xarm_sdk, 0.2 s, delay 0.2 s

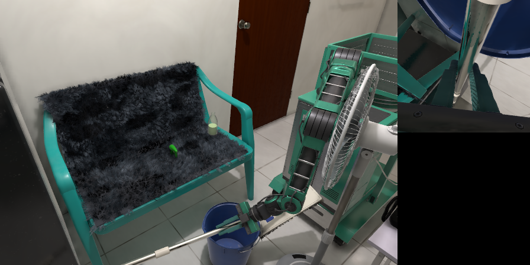R 959 -64 327, 64 -48 -60, 19 85 -48, 21. Camera 1495 494 1331, -50 -68 -53, -81 59 0
arm.set_servo_cartesian([958.8, -64.2, 326.7, -141.0, 39.8, -165.1])
arm.set_gripper_position(140)

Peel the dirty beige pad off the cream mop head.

arm.set_servo_cartesian([959.5, -70.2, 351.2, -149.2, 42.7, -169.7])
arm.set_gripper_position(0)
